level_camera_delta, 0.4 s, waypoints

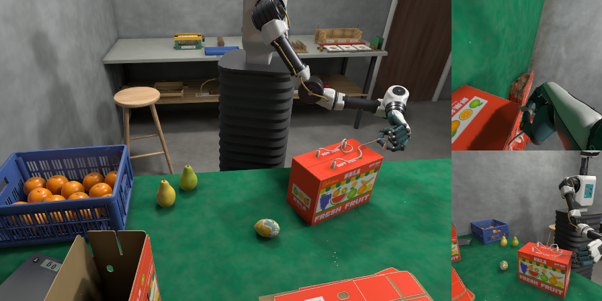R 537 569 892, -76 49 -44, 51 0 -86, 0, tips 18 37 105, 18 58 107, 6 45 63, -10 43 56, -22 42 51. Base. Camera 781, 0 55 84, 100 0 0

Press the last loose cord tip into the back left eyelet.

R434460462499486502500t501509496i502491496m500499501r500500500l501499500 B500500500
